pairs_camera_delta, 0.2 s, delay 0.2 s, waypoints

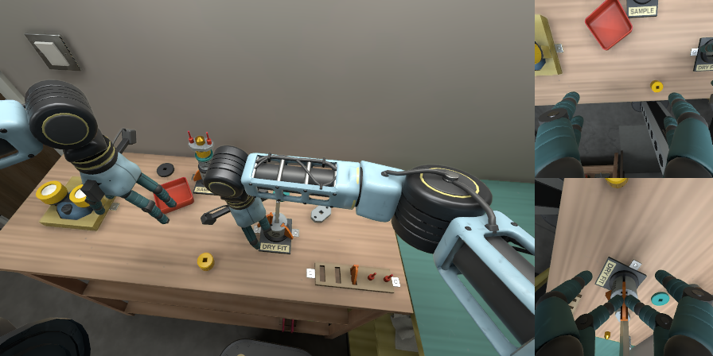R -28 109 597, 17 54 83, -41 -72 56, 81, tips 18 -49 131, 19 49 131, -19 8 128, -19 -8 128. L -261 55 491, 0 61 79, 99 12 -9, 112, tips 19 66 131, 19 -66 131, -19 -66 131, -19 66 131. Base. Camera 1482, 0 -61 -79

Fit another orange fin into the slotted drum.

R: position x=+0 y=+2 z=+1 rotation rx=+0.2 ry=-0.1 rz=-0.1 grip=-1 thumb thumb_x=+0 thumb_y=+0 thumb_z=+0 index index_x=+0 index_y=-1 index_z=+0 middle middle_x=+0 middle_y=-16 middle_z=-9 ring ring_x=+0 ring_y=+16 ring_z=-9 | L: position x=+0 y=+0 z=+0 rotation rx=+0.1 ry=+0.0 rz=+0.0 | base forward=+0 left=+0 turn_left=+0.0
